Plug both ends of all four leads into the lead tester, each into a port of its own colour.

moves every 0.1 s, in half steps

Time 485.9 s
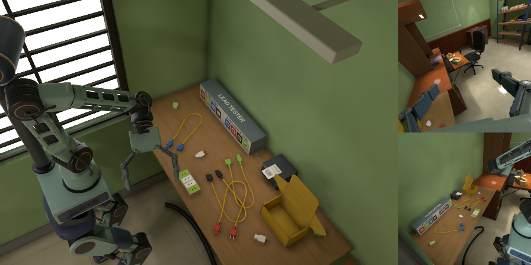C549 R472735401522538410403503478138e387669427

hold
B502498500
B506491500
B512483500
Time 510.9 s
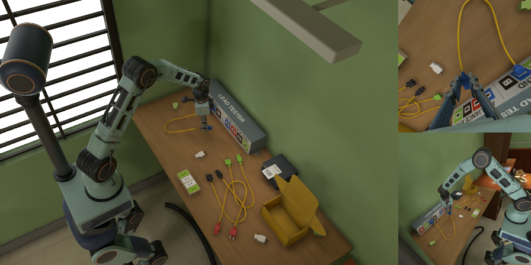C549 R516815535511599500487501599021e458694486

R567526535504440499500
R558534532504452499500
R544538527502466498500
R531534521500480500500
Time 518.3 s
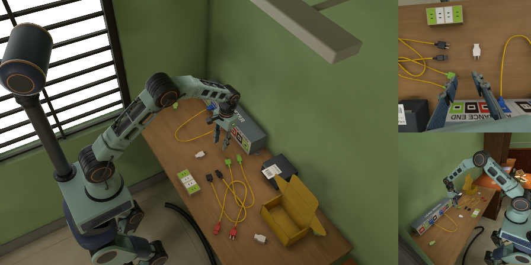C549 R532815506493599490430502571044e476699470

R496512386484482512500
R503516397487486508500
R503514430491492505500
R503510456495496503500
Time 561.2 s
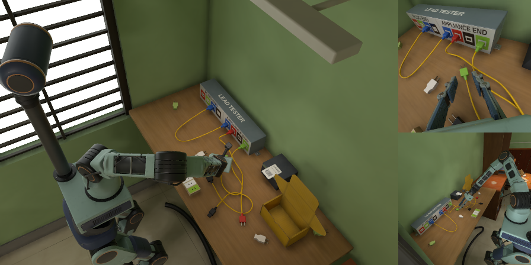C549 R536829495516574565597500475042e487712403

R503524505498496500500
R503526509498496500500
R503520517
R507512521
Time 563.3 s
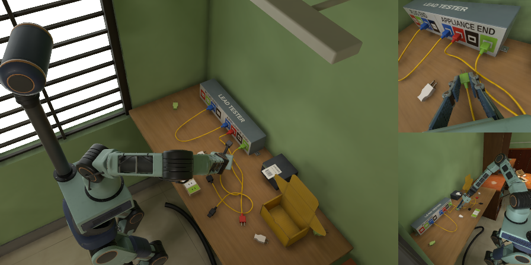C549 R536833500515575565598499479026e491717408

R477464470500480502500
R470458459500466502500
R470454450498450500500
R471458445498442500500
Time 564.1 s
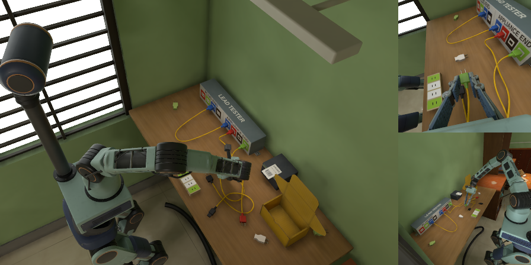C549 R525819478467575557586499551026e487709409

R487492441498436500500
R492496440500438500500
R494498440500438500500
R498502439498438500500
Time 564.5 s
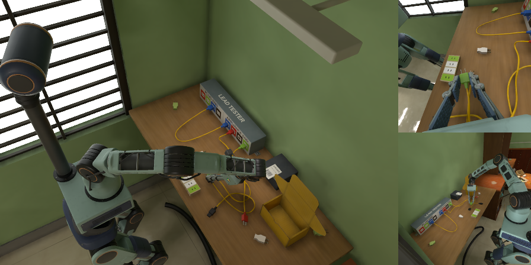C549 R523817464445576536554499584026e492716411

R500504439498436500500
R501506441498436500500
R504508440498436500500
R506508438498436500500e518526527
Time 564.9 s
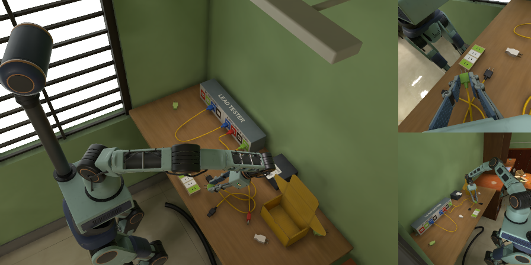C549 R524818451435576507510500600026e497722418

R508510438500438500500
R510510439500438500500
R512512437498438500500
R515514435498438500500
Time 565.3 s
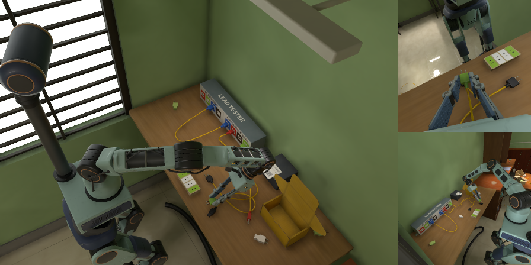C549 R526821437439576477464500593026e499724422

R515514432498438500500
R515518432498440500500e495488495
R515524434500444500500
R513530445500454500500
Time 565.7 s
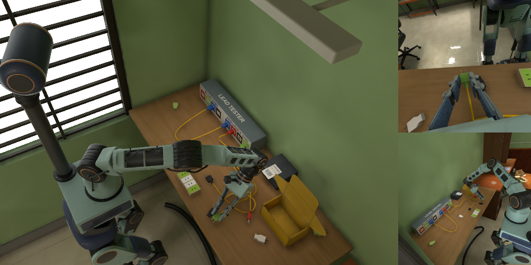C549 R529825422454575453428500569026e498722422

R508536463498468500500
R503534482500482500500
R501526492500492500500
R501514496
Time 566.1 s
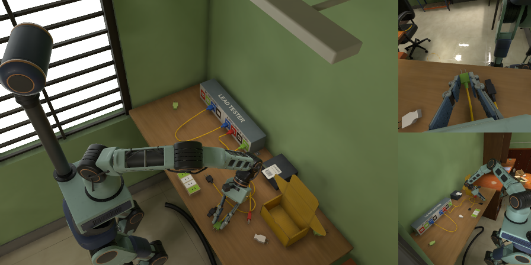C549 R530831418460575447420500560026e499724422

R500508502
hold
hold
R500500500
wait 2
R500502500
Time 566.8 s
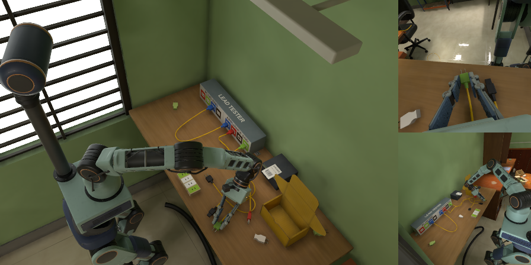C549 R530832419460575447420500560026e499724422

R500508500
R500510500
R500510500
R500508500
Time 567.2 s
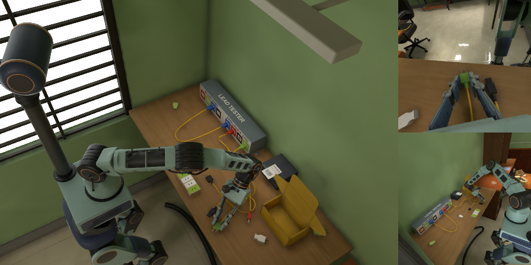C549 R530834419460575447420500560026e499725422

R500508500
R500500500
hold
hold
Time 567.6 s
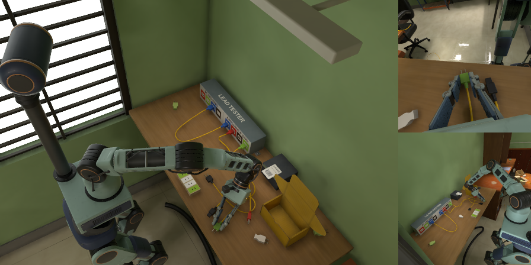C549 R530834419460575447420500560026e499726422

hold
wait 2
R500500500500500500518
hold
hold
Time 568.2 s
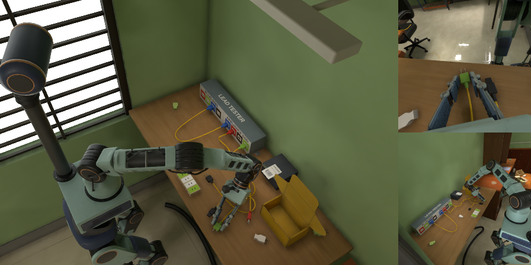C549 R530834419460575447420500560038e499726422

hold
hold
R500496500
R500488500
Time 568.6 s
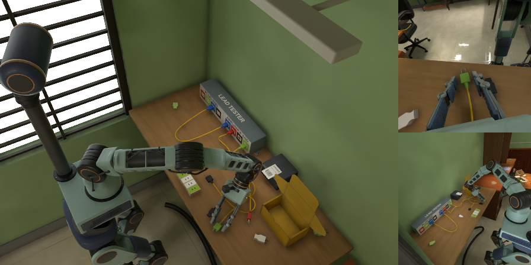C549 R530834419460575447420500560044e499725422

R500472502
R501458506
R496454522500502500500
R491460543
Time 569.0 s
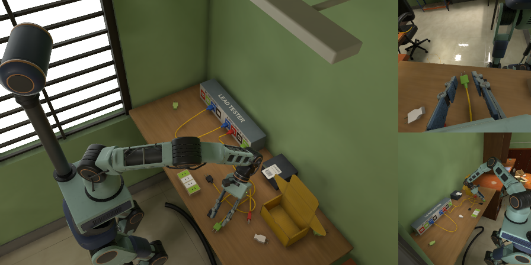C549 R529825422460575448421500561044e497720423

R486476561500504502500
R481494570498506502500e507508530
R480512560
R485524540500502502500
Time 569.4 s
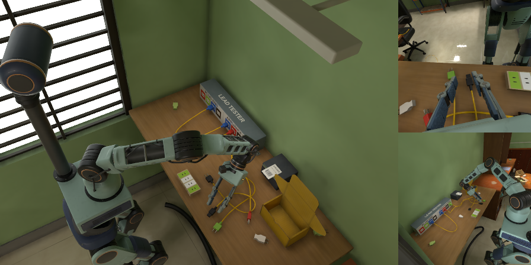C549 R526825435458574448422500563044e498720429

R491526519
R495522503
R496514497
R498506498
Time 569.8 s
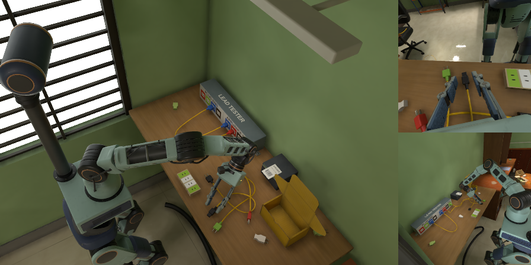C549 R525829437457574448423500563044e499723431

hold
hold
R500502500
R500504500
R500506500500502500500
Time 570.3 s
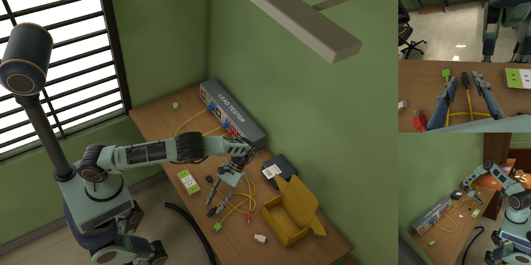C549 R525829436457574448423500564044e499723431

R500508500
R500508500
R500508500
R500508500500502498500
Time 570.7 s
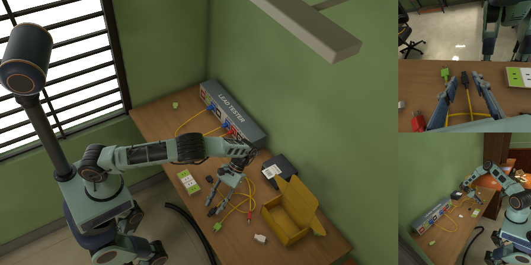C549 R525831436457574449423500564044e500724431

R500510500
R500510500500500500500
R500512500
R500512500
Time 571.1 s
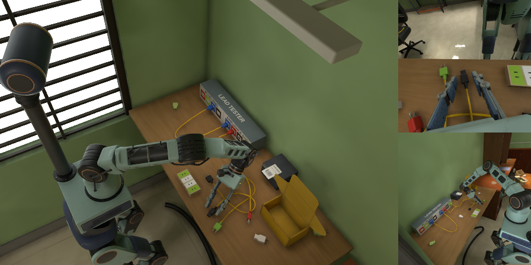C549 R524834436457574449424500565044e500726431

R500510500
R500508500
R500506500
R500506500
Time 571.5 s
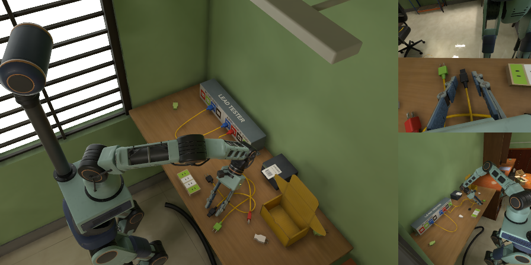C549 R525835436457574449424500565044e501727431

R500508500
R500500500
hold
hold
hold
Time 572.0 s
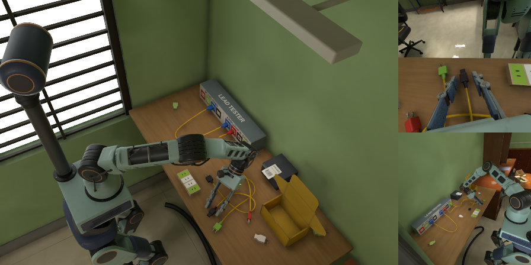C549 R525835436457574449424500564044e501727432

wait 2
R500500500500500500460
R500500500500500500460
R500500500500500500460
R500500500500500500463
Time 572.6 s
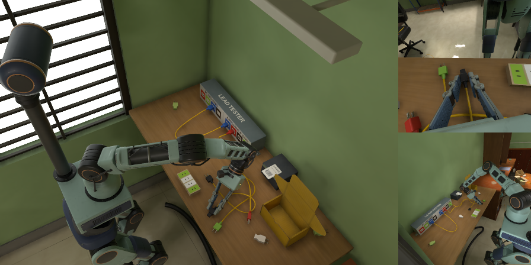C549 R525835436457574449424500564022e501727432

hold
hold
hold
hold
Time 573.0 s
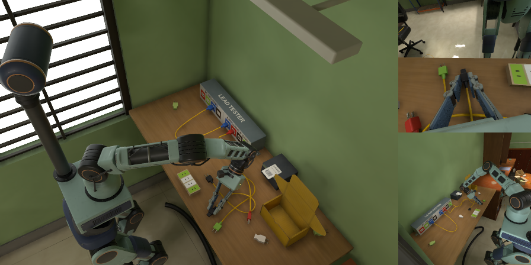C549 R525835436457574449424500564021e501727432

R500498500
R500490500
R502476502500504498500
R508458511499516492500
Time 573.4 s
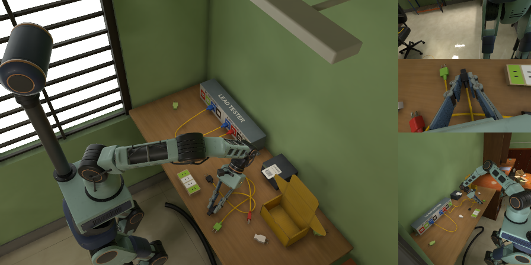C549 R525831437457575450425501567021e500725431

R515448523500530488500
R521448536501544484500
R527452547499556480500
R530460553500562478500e493486495
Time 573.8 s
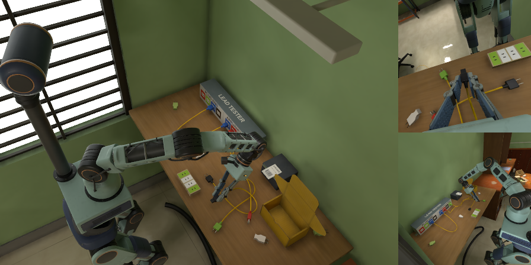C549 R530820446453581466454511588021e498719431

R529468557502564478500e493488491
R526476555503564480500e491486490
R524480554503564480500e491482490
R524482554503566480500e486476486
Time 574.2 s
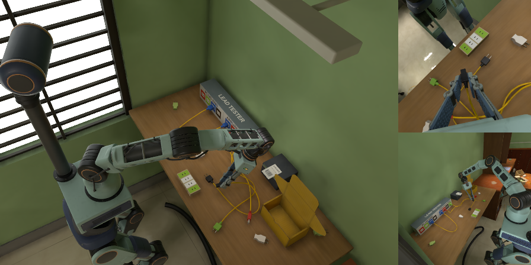C549 R536815458456589490503513599021e496716430

R521486556505568483500
R520488554507568485500
R520488552508568485500
R520488554508568487500
